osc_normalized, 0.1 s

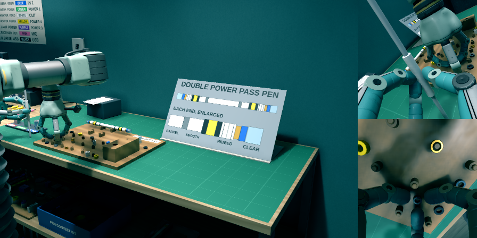R 475 9 18, 0 0 -100, -100 6 0, 21, tips 0 -19 133, 16 9 133, -16 9 133. L 466 149 110, 54 -84 -1, -84 -54 1, 5, tips 0 15 147, 6 -6 143, -5 -6 143. Base. Camera -281 -974 446, 82 50 -29, 52 -85 0

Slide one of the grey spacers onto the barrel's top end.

[0.001, -0.002, -0.003, 0.000, 0.000, 0.000, 0.70, 0.000, 0.000, 0.000, 0.000, 0.000, 0.000, 0.000, 0.000, 0.000, 0.000, 0.000, 0.000, 0.000, 0.000, 0.000, 1.00, 0.000, 0.000, 0.000, 0.000, 0.000, 0.000, 0.000, 0.000, 0.000, 0.000, 0.000, 0.000]
